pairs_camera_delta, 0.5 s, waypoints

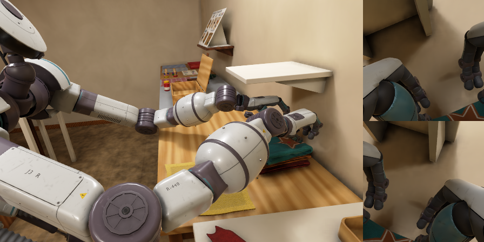R 436 53 762, 52 57 64, 78 -63 -7, 12, tips 21 42 153, 30 74 154, 6 74 155. L 410 8 869, 63 75 18, -77 63 7, 12, tips 21 -42 153, 30 -74 154, 6 -74 154. Base. Camera 493, -7 -91 -40

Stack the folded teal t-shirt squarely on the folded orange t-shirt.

R: position x=+3 y=+12 z=+4 rotation rx=-0.3 ry=-0.8 rz=+1.6 grip=+1 thumb thumb_x=+0 thumb_y=+0 thumb_z=+0 index index_x=+0 index_y=+0 index_z=+0 middle middle_x=+0 middle_y=+1 middle_z=+0 | L: position x=+3 y=+10 z=+6 rotation rx=-0.5 ry=-0.6 rz=+1.6 grip=+1 thumb thumb_x=+0 thumb_y=+0 thumb_z=+0 index index_x=+0 index_y=+1 index_z=+0 middle middle_x=+0 middle_y=+0 middle_z=+0 | base forward=+0 left=+0 turn_left=+0.0
